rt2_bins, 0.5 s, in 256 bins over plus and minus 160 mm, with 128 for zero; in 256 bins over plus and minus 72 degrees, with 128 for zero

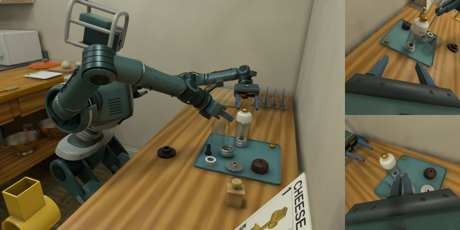R 563 32 167, 61 54 -58, 66 -75 1, 7. L 599 297 120, 24 -78 -58, -95 -30 1, 73. Base. Camera 702 -816 528, -36 85 -39, 92 39 0

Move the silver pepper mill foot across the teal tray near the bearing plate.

0 127 129 117 129 128 128 255 128 128 128 128 128 128 86 128 128 128
